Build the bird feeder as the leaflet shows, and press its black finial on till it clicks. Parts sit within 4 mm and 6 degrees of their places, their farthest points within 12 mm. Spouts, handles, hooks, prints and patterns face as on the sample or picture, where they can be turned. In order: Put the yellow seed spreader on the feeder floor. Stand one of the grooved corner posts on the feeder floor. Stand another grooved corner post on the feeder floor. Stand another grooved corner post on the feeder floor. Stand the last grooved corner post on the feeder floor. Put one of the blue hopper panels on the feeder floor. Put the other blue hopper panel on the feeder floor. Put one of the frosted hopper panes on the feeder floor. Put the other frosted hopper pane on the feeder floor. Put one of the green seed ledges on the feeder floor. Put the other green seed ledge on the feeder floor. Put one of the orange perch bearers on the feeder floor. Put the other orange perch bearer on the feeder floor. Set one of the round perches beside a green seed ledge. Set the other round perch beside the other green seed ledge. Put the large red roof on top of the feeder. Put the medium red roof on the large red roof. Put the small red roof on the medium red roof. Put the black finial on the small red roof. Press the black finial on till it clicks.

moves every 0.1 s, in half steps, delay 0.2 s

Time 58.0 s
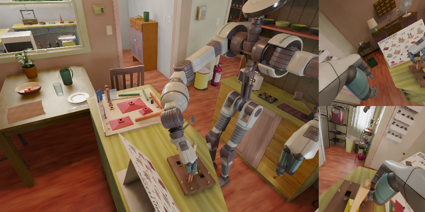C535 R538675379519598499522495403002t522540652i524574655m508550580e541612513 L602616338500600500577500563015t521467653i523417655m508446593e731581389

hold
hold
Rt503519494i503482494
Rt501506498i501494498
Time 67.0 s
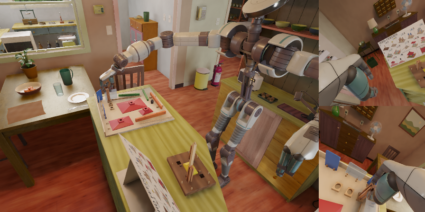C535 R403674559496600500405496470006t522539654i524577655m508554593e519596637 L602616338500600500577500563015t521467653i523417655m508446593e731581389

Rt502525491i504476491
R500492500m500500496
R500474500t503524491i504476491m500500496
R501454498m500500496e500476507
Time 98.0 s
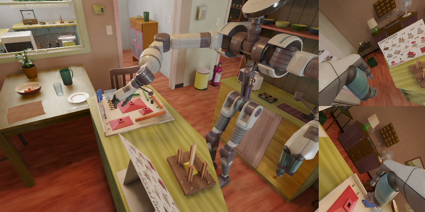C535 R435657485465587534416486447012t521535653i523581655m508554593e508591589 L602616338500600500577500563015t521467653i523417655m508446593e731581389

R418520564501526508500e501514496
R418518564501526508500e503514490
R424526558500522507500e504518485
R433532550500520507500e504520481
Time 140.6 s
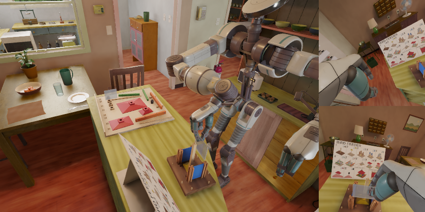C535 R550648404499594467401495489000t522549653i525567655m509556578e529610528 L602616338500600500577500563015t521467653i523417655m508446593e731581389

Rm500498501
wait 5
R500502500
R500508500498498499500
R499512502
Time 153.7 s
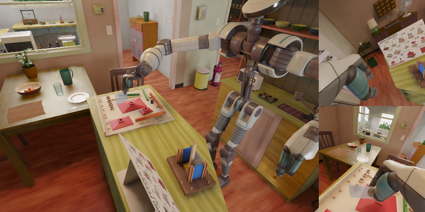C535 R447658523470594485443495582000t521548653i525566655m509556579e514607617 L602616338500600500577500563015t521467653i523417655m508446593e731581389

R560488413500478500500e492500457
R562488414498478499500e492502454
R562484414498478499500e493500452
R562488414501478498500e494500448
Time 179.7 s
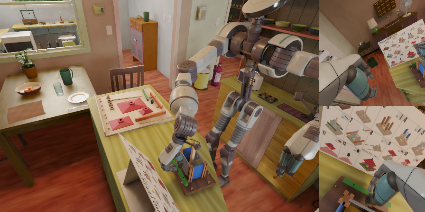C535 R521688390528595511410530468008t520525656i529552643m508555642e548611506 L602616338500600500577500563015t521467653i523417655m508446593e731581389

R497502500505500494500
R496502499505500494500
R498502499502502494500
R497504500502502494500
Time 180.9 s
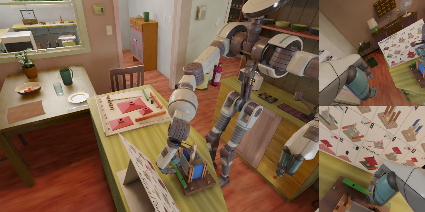C535 R520692390537592514412539472008t520525656i529552643m508555642e555612500 L602616338500600500577500563015t521467653i523417655m508446593e731581389

R500508500
hold
Rt501507497i501505504m500502503
Rt501504498i501507505m500502504
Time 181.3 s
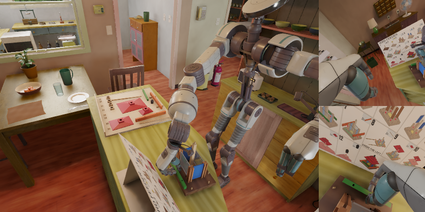C535 R520694390537592514412539472008t520525656i529552643m508555642e556613499 L602616338500600500577500563015t521467653i523417655m508446593e731581389

Rt501503497i501508505
Rt501507496i502507503m500501502
Rt502511497i500500499m499499500
Rt502514498i499496498m499499498
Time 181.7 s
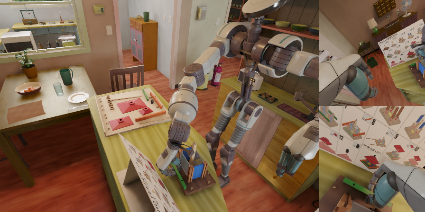C535 R520694390537592514412539472012t520526653i530560648m508558646e556613499 L602616338500600500577500563015t521467653i523417655m508446593e731581389

Rt502509499i499497498
Rt500501500i500501501m500499499
R496498499t500497500i501503502m501499500
Ri501503502m501500501
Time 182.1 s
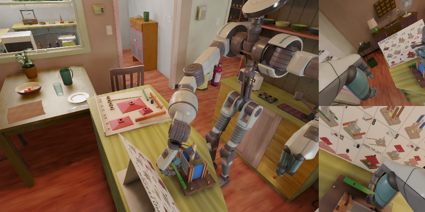C535 R520694390536592514412539472010t521528653i530558647m507559646e556613500 L602616338500600500577500563015t521467653i523417655m508446593e731581389

Rt500498500i501503501
Rt500498499i500503500m500502500
Rt500496499i500505500m501504500
Rt500495500i500516503m501515504
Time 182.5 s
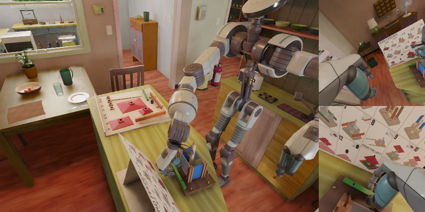C535 R520694390537592514412539472015t520525653i531561649m508559646e556613499 L602616338500600500577500563015t521467653i523417655m508446593e731581389

Rt501495501i500522505m500523507
Rt501494501i500524505m499527507
Rt501497501i499517503m498521504
Rt501500500i499510501m498512502
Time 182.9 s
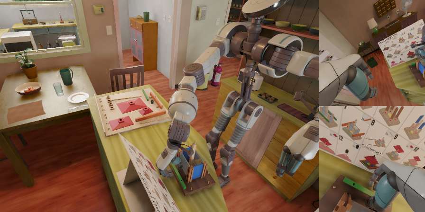C535 R520694390537592514412539472039t521519653i531580653m509577651e556613499 L602616338500600500577500563015t521467653i523417655m508446593e731581389

Rt500502500m498506501
Rt500503500i500502500
Rt500503500i500501500
hold
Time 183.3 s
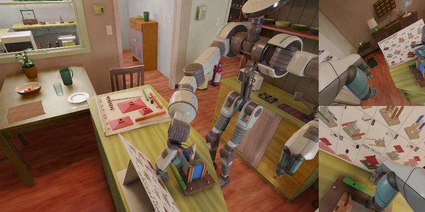C535 R520694390537592514412539472054t522520653i530594655m506594655e556613499 L602616338500600500577500563015t521467653i523417655m508446593e731581389

R500496500
R502480501
R503462500
R502442501
R502426501
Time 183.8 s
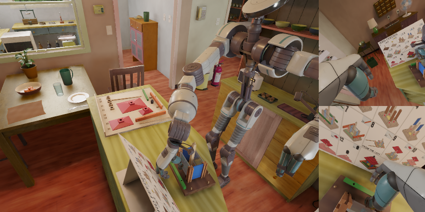C535 R520688390537592514412539472053t522521653i530594655m506595655e554611501 L602616338500600500577500563015t521467653i523417655m508446593e731581389

R499408502
R498402506e470450513
R491416528503500500500
R484440555504500501500
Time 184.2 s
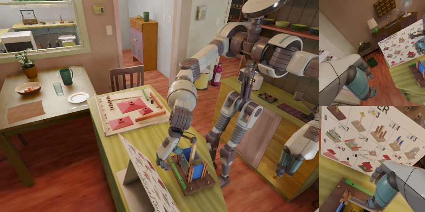C535 R520671391536592514412539472053t522521653i530594655m506595655e547603504 L602616338500600500577500563015t521467653i523417655m508446593e731581389

R476480582506500502500
R472508599508500503500
R470520605509498502500e435514591
R472520604509498502500e442508589
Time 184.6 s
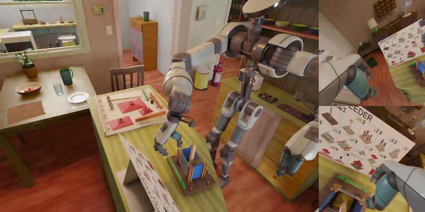C535 R516664407534593517411537474053t522521653i530594655m506595655e533602519 L602616338500600500577500563015t521467653i523417655m508446593e731581389

R474518603508500503500e449508589
R474520603508500503500e457510588
R471522603509500502500e461510586
R471522603509500502500e466508587
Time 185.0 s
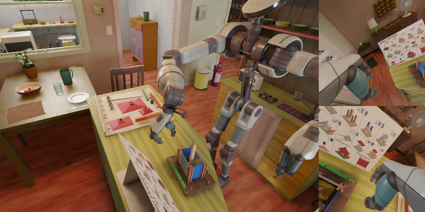C535 R510668432530593522410535475053t522521653i530594655m506595655e522604539 L602616337499600500577500563015t521467653i523417655m508446593e731581389

R472524604508500503500e468508586
R471518603509498504500e474502585
R472520604510498503500e478502583
R474520603508500503500e481502586
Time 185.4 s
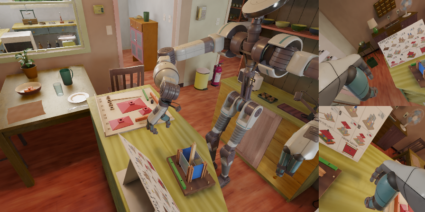C535 R504673454527592527409534476053t522521653i530594655m506595655e515605559 L602616338500600500577500563015t521467653i523417655m508446593e731581389

R472520601508500503500e484502585
R470518600508500503500e488500583
R474518595508500503500e492498578
R478516583508500503500e494498568
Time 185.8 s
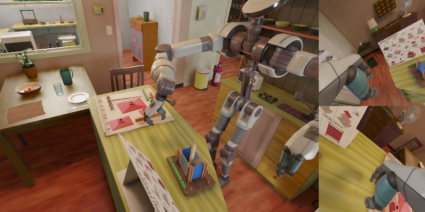C535 R498677477524592532408532478053t522521653i530594655m506595655e511605578 L602616338500600500577500563015t521467653i523417655m508446593e731581389

R485510561e497498550
R491508538504500501500
R495502516
hold
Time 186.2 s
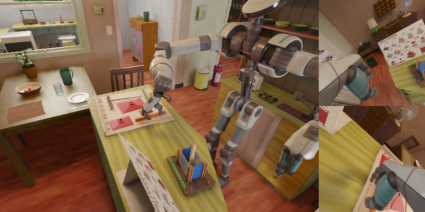C535 R495679489523591535407531479053t522521653i530594655m506595655e510605589 L602615338499600500577500563015t521467653i523417655m508446593e731581389

R498500499
hold
hold
hold
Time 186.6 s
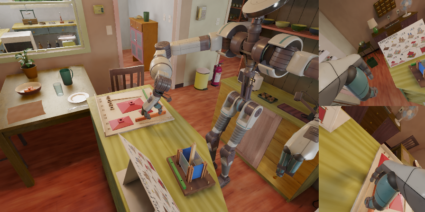C535 R495679489523591535407532479053t522521653i530594655m506595655e510605590 L602616338500600500577500563015t521467653i523417655m508446593e731581389

Rt500499501i500503501m500498499
Rt500490502i498513502m500483490
Rt500478501i495521501m501465469
Rt500474499i493528498m502464454
Rt500479498i494519497m502479452
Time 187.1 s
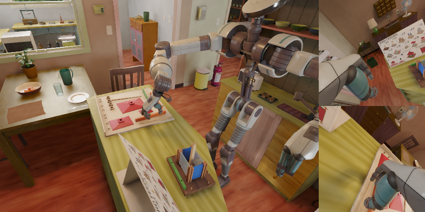C535 R495679489523591535407532479060t521511655i528607657m507575642e510605590 L602616338500600500577500563015t521467653i523417655m508446593e731581389

Rt500485497i497511497m501494474
Ri498505498m501498490
Rm500500495
hold
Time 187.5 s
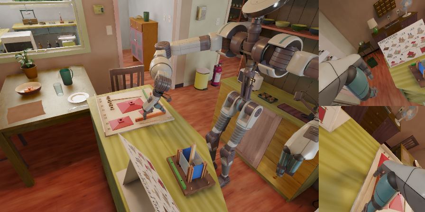C535 R495679489523591535407532479082t521488652i522627653m508554598e510605590 L602616338500600500577500563015t521467653i523417655m508446593e731581389

Ri500501500
hold
hold
hold
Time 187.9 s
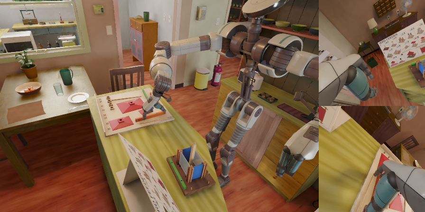C535 R495679489523591535407532479085t521486652i521630653m508555593e510605589 L602616338500600500577500563015t521467653i523417655m508446593e731581389

R495502516t500509501i500497501
R491502536502500501500t500512502i500494502
R485502561503500502500t500514501i500491502
R479502579505500504500t500512500i500489501e501488566
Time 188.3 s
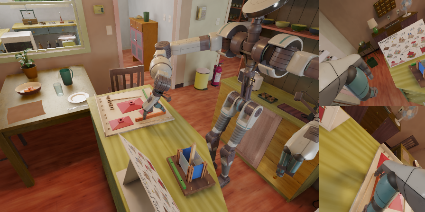C535 R493679494523591536407531479074t522496653i522625654m508555593e510605593 L602616337500600500577500563015t521467653i523417655m508446593e731581389

R474504593506500505500t500512500i500489500e504484575
R474504595508500503500t500511500i500490499e507486578
R474504598508500503500t500511500i500490500e510488580
R474504598508500503500t500511500i500490500e515490581
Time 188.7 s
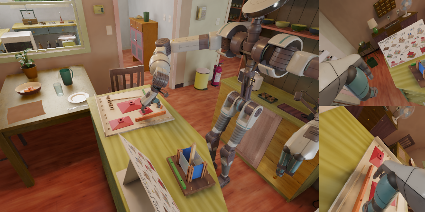C535 R488680514520589540406529481052t522510653i522611655m508555593e511602609 L602616338500600500577500563015t521467653i523417655m508446593e731581389

R474502598506500505500t500511500i500490500e516488579
R474504598506498505500t500509500i500489500e520486577
R473506600508500503500t500508500i500489500e521490576
R472502599508500503500t500508500i501489500e525486573
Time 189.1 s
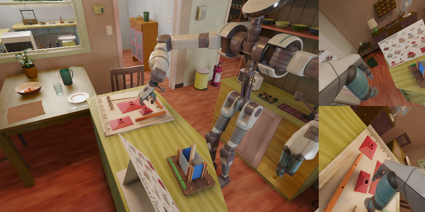C535 R483681536517588545406527481033t522523653i522598655m508555593e515600626 L602616338500600500577500563015t521467653i523417655m508446593e731581389

R474506598508500503500t500508500i501489500e528488570
R473502597506500505500t500509500i501489500e530486570
R474506598506500505500t500499500i500499500e532488568
R474506598506500505500t500506499i500493499m500500498e533490567
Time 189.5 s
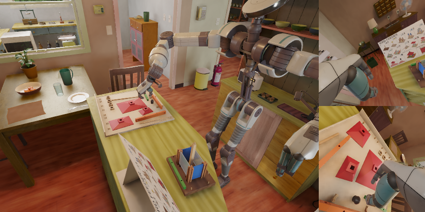C535 R477681558514586549405525483017t522532653i523584655m508554593e521597642 L602616338500600500577500563015t521467653i523417655m508446593e731581389

R473502597506500505500t499500500i500498500m500500499e535490563
R473504597506500505500t500504500i500496500e536490559
R476512589508500503500t500503500i500497500m500500501e533492552
R481522576506498502500t501509498i501491498m500500499e527498540
